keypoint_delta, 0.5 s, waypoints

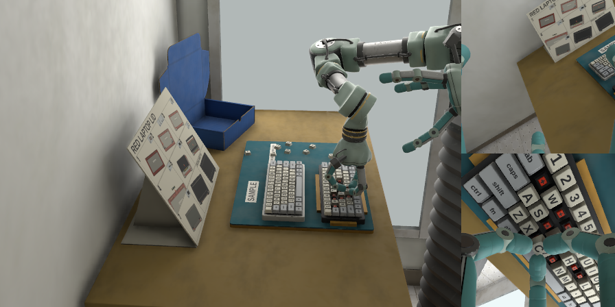R 288 750 1322, -2 100 -1, -38 0 93, 14, tips 0 -15 132, 13 7 132, -13 7 133. L 307 400 1030, -89 37 28, 28 -5 96, 142, tips 0 82 147, 71 -41 147, -71 -41 147. Camera 802, -1 43 90, 100 2 0

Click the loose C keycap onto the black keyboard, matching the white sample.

R500504499500499515510499490t500503498i496497497m505497496 L500500500500500500501500500
